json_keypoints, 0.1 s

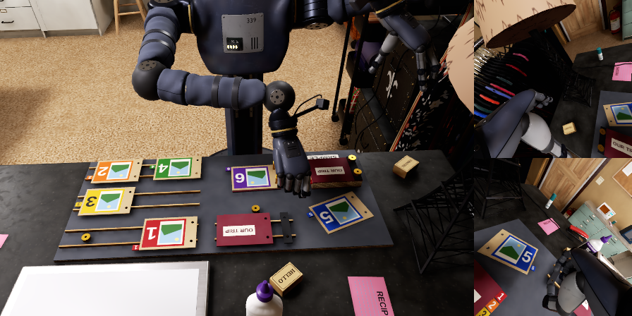R 590 105 844, 0 -1 -100, 97 23 0, 14, tips 17 26 107, 17 68 108, 7 43 74, -10 40 66, -21 39 59. L 477 330 1069, 0 0 -100, -67 -74 0, 96, tips 15 12 123, 21 -106 124, 4 -106 125, -13 -107 122, -28 -104 102. Base. Camera 1180 -25 1491, -74 -1 -68, 2 100 -4
{"right": {"points": [590.7, 105.5, 964.5, 573.7, 100.9, 844.5, 606.8, 108.9, 844.4], "thumb": [17.4, 26.3, 107.1], "index": [17.2, 67.6, 107.5], "middle": [6.5, 43.2, 74.0], "ring": [-9.5, 39.8, 65.8], "little": [-21.1, 38.7, 58.9]}, "left": {"points": [476.7, 330.2, 1189.4, 438.0, 287.1, 1069.3, 515.5, 373.4, 1069.4], "thumb": [15.1, 12.0, 123.1], "index": [21.1, -105.7, 124.2], "middle": [4.0, -106.2, 125.3], "ring": [-12.5, -106.9, 121.5], "little": [-28.1, -104.4, 102.2]}, "base": [0.0, 0.0, 0.000]}

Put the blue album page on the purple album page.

{"right": {"points": [610.1, 134.2, 947.3, 594.5, 128.5, 827.2, 626.2, 140.1, 827.3], "thumb": [17.4, 26.9, 106.0], "index": [16.3, 67.0, 107.7], "middle": [6.5, 43.3, 74.4], "ring": [-9.5, 39.8, 66.2], "little": [-20.8, 38.8, 58.8]}, "left": {"points": [476.8, 330.4, 1189.3, 438.0, 287.2, 1069.3, 515.5, 373.5, 1069.3]}, "base": [-0.1, 0.0, 0.000]}
